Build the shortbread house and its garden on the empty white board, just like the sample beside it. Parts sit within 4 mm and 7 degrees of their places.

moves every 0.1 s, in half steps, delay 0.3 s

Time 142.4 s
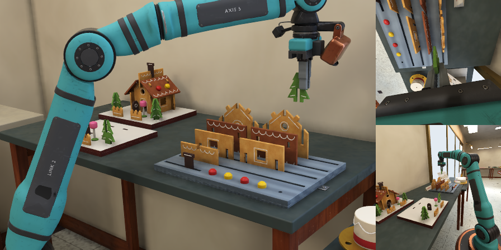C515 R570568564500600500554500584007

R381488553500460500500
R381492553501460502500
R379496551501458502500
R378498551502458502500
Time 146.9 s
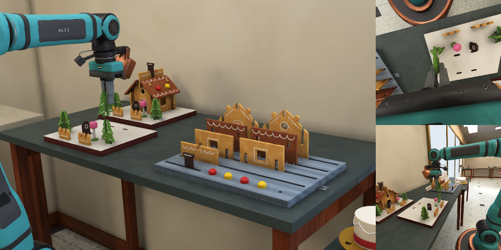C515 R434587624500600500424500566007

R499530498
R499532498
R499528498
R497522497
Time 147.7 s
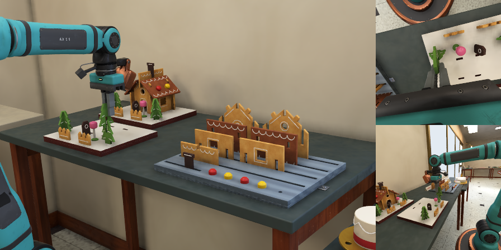C515 R434597624500600500424500565007

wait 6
R499502498
R500506500
R500510500
R499510498
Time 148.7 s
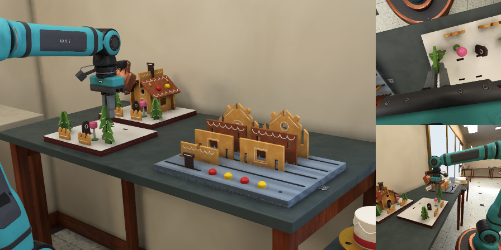C515 R434597624500600500424500565007

R499510498
R499510498
hold
hold
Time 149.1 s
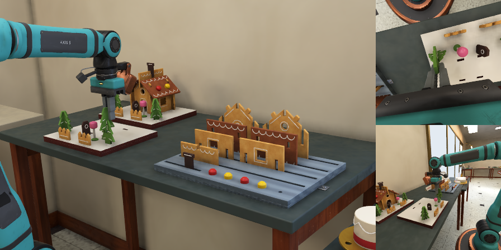C515 R434599624500600500424500565007

hold
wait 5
R499506498
R499512498
R499520498
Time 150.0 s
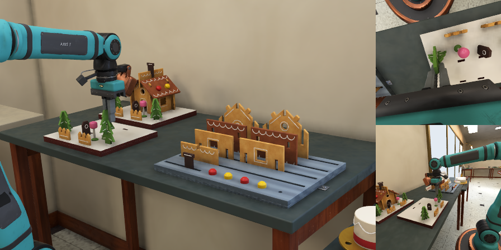C515 R434601624500600500424500565007

R499524498
R499526498
R499526498
R499520498
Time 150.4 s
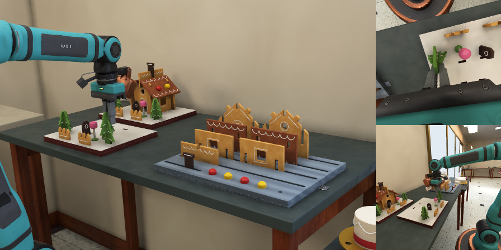C515 R434603624500600500424500565007

R499516498
hold
hold
hold
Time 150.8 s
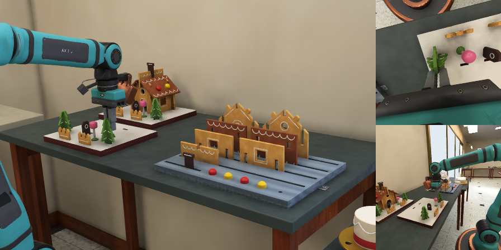C515 R434608624500600500424500565007

hold
hold
hold
hold
hold
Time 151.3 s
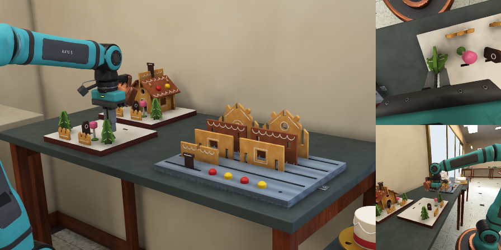C515 R434609624500600500424500565007

hold
hold
R499500498502500499515
hold
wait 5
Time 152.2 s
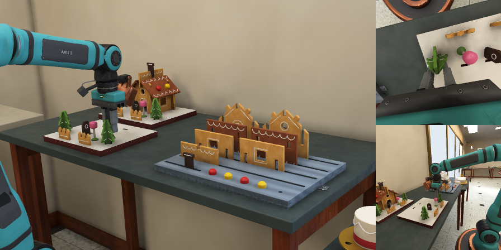C515 R434609624500600500424500565022

hold
R499482498
R499466498
R499450498
R499446498
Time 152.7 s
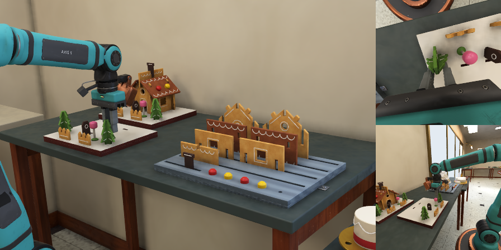C515 R434609624500600500424500565022

R503444497
R512448495500502500500
R532450488500504500500
R554454480498510501504
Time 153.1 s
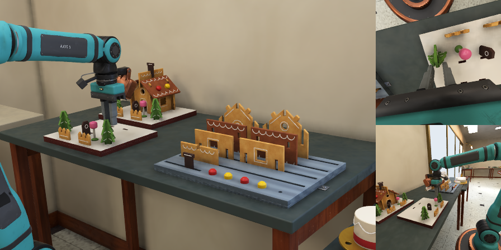C515 R434602624500600501424500565022

R579456472500518500500
R597458464500526500500
R608462457499534499500
R614464457499540499500
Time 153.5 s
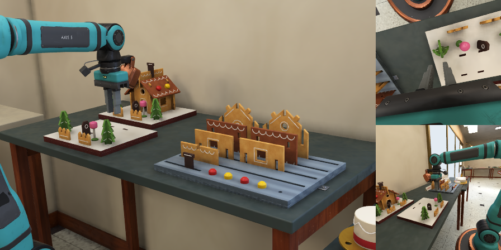C515 R439593622500600501426499567026

R613470457498542499500
R610474460498544499500
R604478460498544499500
R601480462499544497500
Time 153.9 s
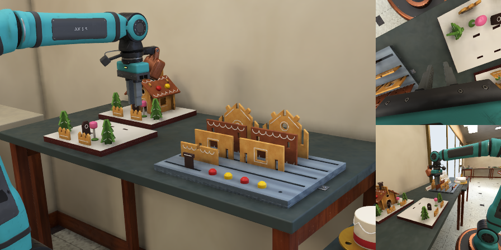C515 R458586616499600501440499580026

R596482463499544497500
R595482463499544497500
R594484466498546499500
R592486465498546500500
